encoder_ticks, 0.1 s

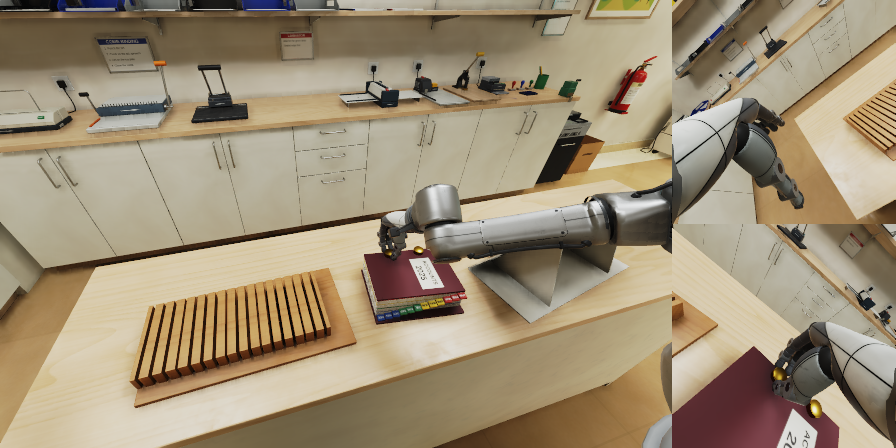R joints 68 74 -87 122 39 -53 77, 629 -269 81, -1 0 -100, 99 12 -1, 16, tips 16 34 134, 26 67 135, 6 65 134, -11 47 60. L joints 0 84 45 129 91 -99 35, 429 499 378, 0 0 -100, -100 -1 0, 104, tips 9 10 133, 25 -112 135, 6 -113 135, -11 -113 131. Torso joints 736. Base. Head -12 38. Camera 138 -18 587, 77 -17 -62, -21 -98 0
2818,2886,1056,3433,2497,1449,2928,16,16,34,134,26,67,135,6,65,134,-11,47,60,2049,3005,2560,3513,3086,919,2450,104,9,10,133,25,-112,135,6,-113,135,-11,-113,131,736,0,0,2048,1911,2479

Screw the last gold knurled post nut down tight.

2831,2829,1067,3449,2484,1224,3182,1,16,54,127,24,57,132,6,59,132,-11,46,60,2054,3013,2560,3506,3092,918,2450,104,9,10,133,25,-112,135,7,-113,135,-11,-113,131,730,0,0,2048,1910,2479
